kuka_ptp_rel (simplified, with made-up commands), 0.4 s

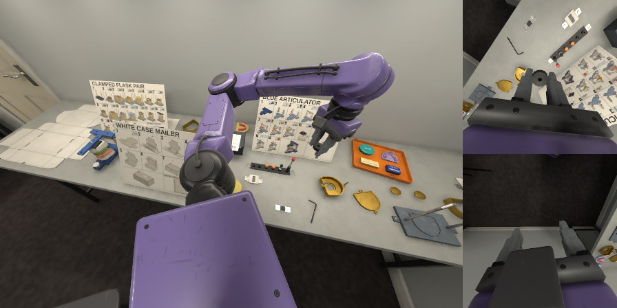R joints 124 83 85 111 -11 -152 -69, 399 -400 353, 1 0 -100, 29 96 0, 73. L joints 105 73 97 117 -25 -136 105, 420 303 312, 2 0 -100, -12 99 0, 29. Torso joints 814. Base. Head 74 52. Camera 70 72 673, 17 60 -79, 96 -27 0

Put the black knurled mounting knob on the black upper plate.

R: PTP_REL {A1 0.06, A2 0.14, A3 0.00, A4 0.10, A5 0.09, A6 -0.09, A7 0.05}
L: PTP_REL {A1 1.17, A2 0.02, A3 -0.43, A4 0.52, A5 1.50, A6 -0.90, A7 1.01}
L: GRIP(1.3)
